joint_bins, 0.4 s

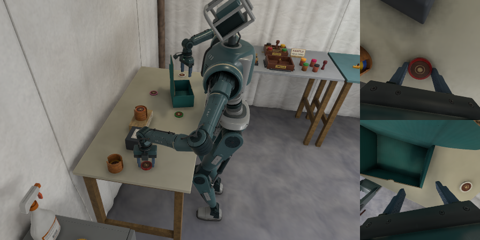R joints 59 91 -75 131 80 -78 -4, 298 -360 155, 0 1 -100, 71 -71 0, 78. L joints 22 69 -46 99 66 -72 -53, 378 406 13, 1 -1 -100, -98 -20 -1, 59. Torso joints 455. Base. Camera 79 1256 1011, 12 -78 -62, -98 -17 3

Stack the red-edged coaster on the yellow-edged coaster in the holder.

126 131 127 121 128 133 116 174 130 133 131 134 132 123 130 124 128 128 128 128
